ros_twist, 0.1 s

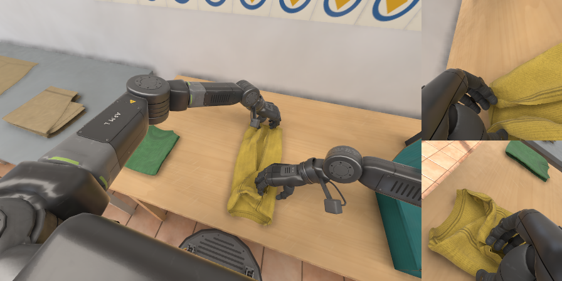R 313 -94 37, -14 0 -99, 3 100 0, 37, tips 15 21 124, 21 73 126, 4 73 125, -13 73 121, -28 76 109. L 602 -42 32, 18 0 -98, -34 94 -6, 38, tips 16 -20 124, 21 -73 125, 4 -73 125, -13 -74 122, -27 -76 110. Base. Head 18 51. Camera 88 23 566, 56 20 -80, 32 -95 -2

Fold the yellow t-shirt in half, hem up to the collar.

right_twist: {linear: {x: -0.010, y: -0.052, z: -0.002}, angular: {x: 0.00, y: 0.00, z: 0.00}}
right_gripper: {position: 0.037}
right_thumb: {thumb_x: 0.000, thumb_y: 0.000, thumb_z: 0.000}
right_index: {index_x: 0.000, index_y: 0.000, index_z: 0.000}
right_middle: {middle_x: 0.000, middle_y: 0.000, middle_z: 0.000}
right_ring: {ring_x: 0.000, ring_y: 0.000, ring_z: 0.000}
right_little: {little_x: 0.000, little_y: 0.000, little_z: 0.000}
left_twist: {linear: {x: -0.004, y: -0.057, z: -0.008}, angular: {x: -0.01, y: -0.03, z: 0.00}}
left_gripper: {position: 0.038}
left_thumb: {thumb_x: 0.000, thumb_y: 0.000, thumb_z: 0.000}
left_index: {index_x: 0.000, index_y: 0.000, index_z: 0.000}
left_middle: {middle_x: 0.000, middle_y: 0.000, middle_z: 0.000}
left_ring: {ring_x: 0.000, ring_y: 0.000, ring_z: 0.000}
left_little: {little_x: 0.000, little_y: 0.000, little_z: 0.000}
cmd_vel: {linear: {x: 0.000, y: 0.000}, angular: {z: 0.00}}
head: {pan: 0.00, tilt: 0.00}
